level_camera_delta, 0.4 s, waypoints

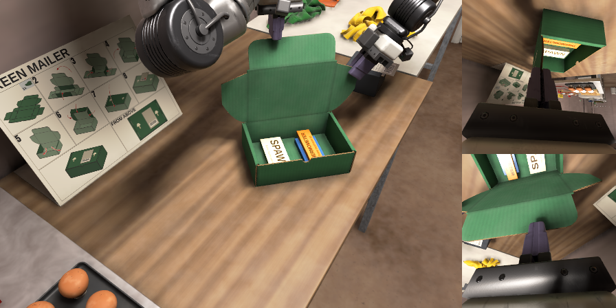R 92 377 791, 0 100 0, -98 0 -18, 0. L 297 490 806, -56 82 -13, 18 -3 -98, 2. Base. Camera 1476, -1 69 73, 100 1 0

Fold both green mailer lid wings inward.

R501506499 L500500500500500500498
